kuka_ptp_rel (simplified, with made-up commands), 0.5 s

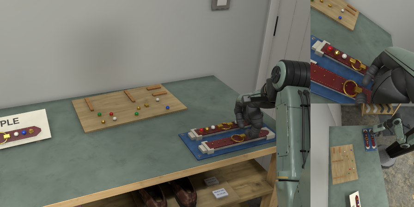R joints 46 -4 140 10 -101 -12, 386 -242 897, 0 0 -100, 87 -49 0, 7, tips 22 37 129, 24 75 131, 8 52 89, -13 48 79. Torso joints 598. Base. Camera -10 431 1393, 68 -56 -48, -64 -77 -1

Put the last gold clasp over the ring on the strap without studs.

PTP_REL {A1 -19.92, A2 8.00, A3 -6.69, A4 -23.72, A5 -2.39, A6 25.94}
GRIP(7.6)
